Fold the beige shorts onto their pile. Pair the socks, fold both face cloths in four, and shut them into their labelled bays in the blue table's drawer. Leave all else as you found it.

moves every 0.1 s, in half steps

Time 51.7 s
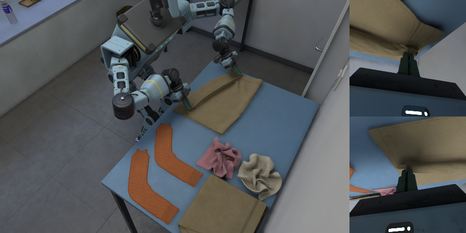C551 R510780492546583467557501582003e432729454 L588782560556572460558500582003e573723655

R487510509 L492506507
R495504503
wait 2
L500500500
hold
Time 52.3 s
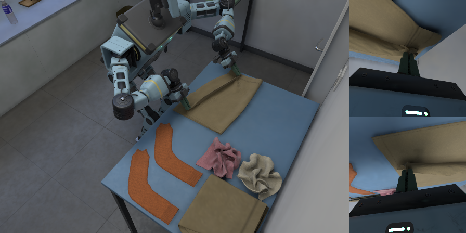C551 R509781492545583468557501582003e432730454 L587782560556572460558500582003e573723655

R496500502 L496500502498500496500
R493500504501500502500e496494497 L492498507497500495500
R489498506504500503500e495490498 L490498510497500495500
R489496508505500504500 L488496511496500493500e499496510
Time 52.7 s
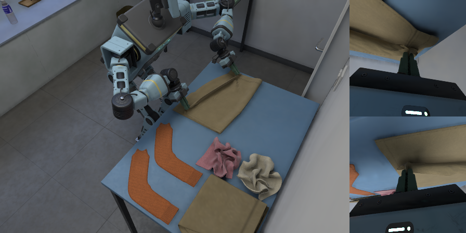C551 R507781493544584469557500582003e432729454 L585782562559570459558500582003e573724656

R487498509503500505500 L487496514495500491500e498488508
R485498510503500505500 L485494515495498491500e498490505
R485500510505500504500 L485496515495498491500e499498507
R488496507505500504500 L487494514495500491500
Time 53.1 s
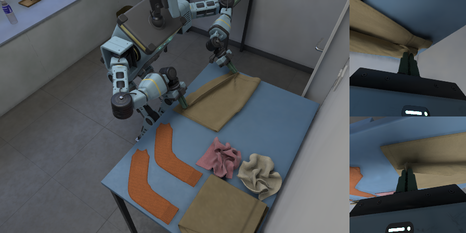C551 R505780495542586471557499582003e431728454 L582781565563564456557499582003e573723658

R489498506503500505500 L491496512496500493500
R492498507 L493498508
hold
hold
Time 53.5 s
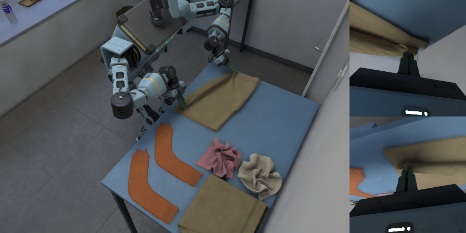C551 R503780496540587472557500582003e431728454 L581780566565562455557499582003e572723659

hold
R500500500500500500527 L500500500499500498527
hold
hold
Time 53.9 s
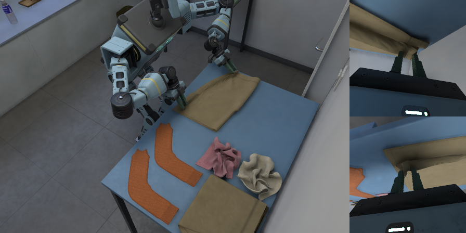C551 R503780496540587472557500582027e431728454 L581780566565561455557499582030e572724659

hold
hold
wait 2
R489502506503500505500 L490500507502500504500
R480504513508500511503 L481502515505500509504
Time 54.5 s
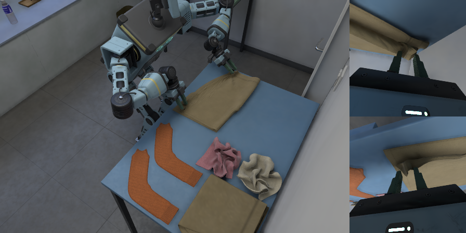C551 R503780497539588473557500582030e431728454 L580781567564562455557499582030e572723659

R470502521512500518500 L472500520507500512500
R465502524514500522503 L467500523508500514503
R464500526515500524500 L463498524510500515500
R465496524515500524500 L463496524512500518500
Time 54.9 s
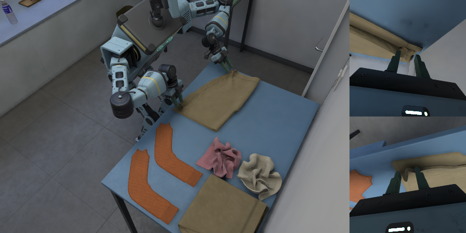C551 R496781502525595482557500582036e431727454 L573780571558571459557500582036e572721662

R468482522513500520500 L465482524513500520500
R472468520512500518503 L468468522513500520503
R476458515511500517500e497472499 L474458519512500518500e491472509
R482454512510500515500e498468501 L479454516511500517500
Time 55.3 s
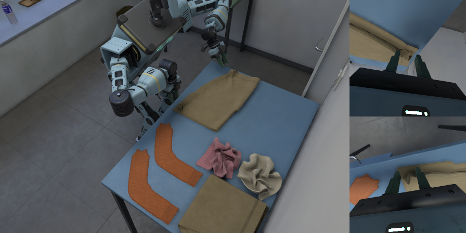C551 R489774506512599492557500582039e431723454 L567774576547582467557501582039e570715664

R489458508508500511500 L483458511509500513500
R491466505505500509500 L488466507507500510500
R496482502 L495482503506500506500
R498494501501500502500
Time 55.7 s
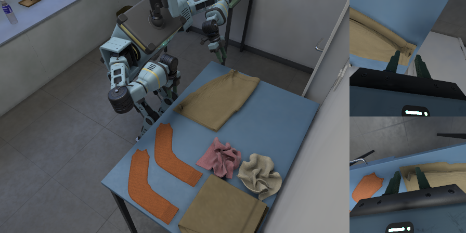C551 R487767508506600496557500582039e432719454 L564767578541587471557500582039e569710665

R500500500
hold
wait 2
L504500503500498500500
L507498508500496500500
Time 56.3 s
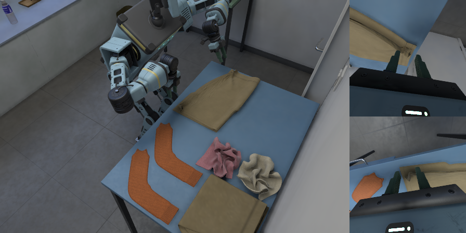C551 R487767508506600496557500582039e431719454 L564767578541587472557500582039e569710665

L511498512501494502500
L513498516499492503500
L517496518499490503500e491492521
L520496524499488503500e487488518
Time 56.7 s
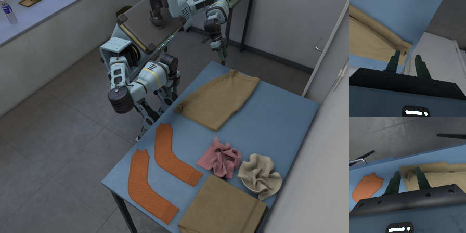C551 R488767508506600496557500582039e432719454 L567767581541587474552501585039e568709669

L523494526499486503500e487488525
L525494530500482504500e487490523
L527494533498480505500e484488529
L529494537498480505500e482492535
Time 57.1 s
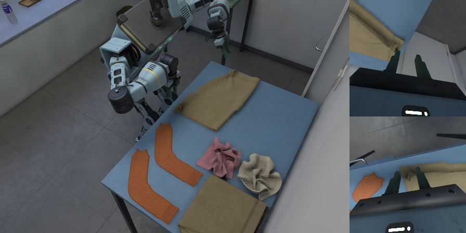C551 R487767507506600496557500582039e431719454 L572765587541588479541503591039e564707674

L526492540497480506500e479494536
L527492542496476509500e479496541
L526494543494474510500e478500539
L527494545492474511500e475502541
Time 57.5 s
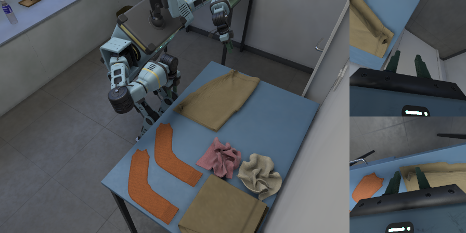C551 R487767508506600496557500582039e431719454 L578764596539590482524508597039e560706683

L525494546489474513500e470504546
L519496544487472514500e472510545
L517498543485472515500e472516540
L517500541484472518500e471520543
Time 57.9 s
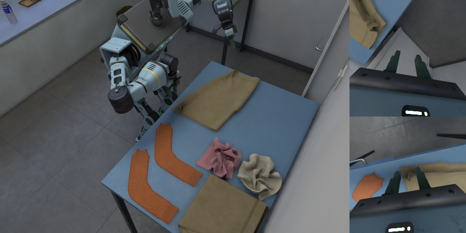C551 R487767508506600496557500582039e431719454 L583763606533592481503519598039e554708692

L513500536481472519500e472528540
L510502531479472520500e474534539
L507504526477474521500e475538534
L506508519476476522500e476544531
